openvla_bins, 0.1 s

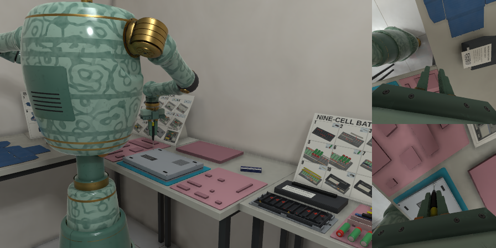R -163 44 1545, -1 97 22, 90 -9 43, 14. L -587 -43 1532, -1 97 23, -25 -22 94, 22. Base. Camera 506, 1 -97 -22

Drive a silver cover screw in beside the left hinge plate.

128 128 128 129 172 137 1 128 128 128 128 128 128 51 128 128 128
